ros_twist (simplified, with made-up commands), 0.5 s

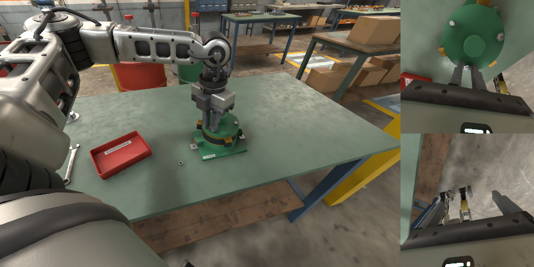R 341 -215 1067, 0 0 -100, 0 -100 0, 110. L 433 228 961, 0 0 -100, -17 -99 0, 20. Base. Head 34 43. Camera 109 46 1271, 61 41 -68, 56 -83 0

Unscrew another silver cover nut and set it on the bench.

right_twist: {linear: {x: 0.000, y: 0.000, z: 0.000}, angular: {x: 0.00, y: 0.00, z: 0.00}}
right_gripper: {position: 0.110}
left_twist: {linear: {x: 0.000, y: 0.000, z: 0.001}, angular: {x: 0.00, y: 0.00, z: -2.19}}
left_gripper: {position: 0.020}
cmd_vel: {linear: {x: 0.000, y: 0.000}, angular: {z: 0.000}}
head: {pan: 0.00, tilt: 0.00}
